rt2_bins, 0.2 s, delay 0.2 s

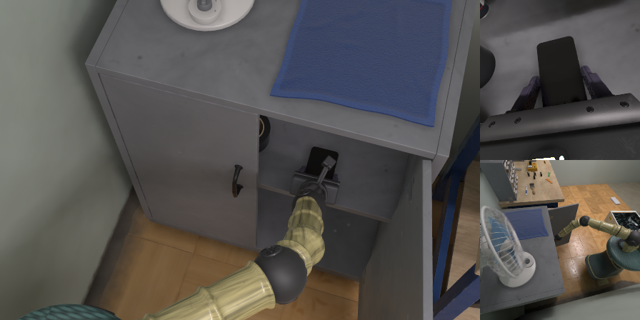R 730 -279 517, 72 1 -70, 2 -100 1, 72. Camera 13 -318 1968, 43 15 -89, 30 -95 -2

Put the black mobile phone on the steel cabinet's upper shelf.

0 140 129 126 128 128 128 110
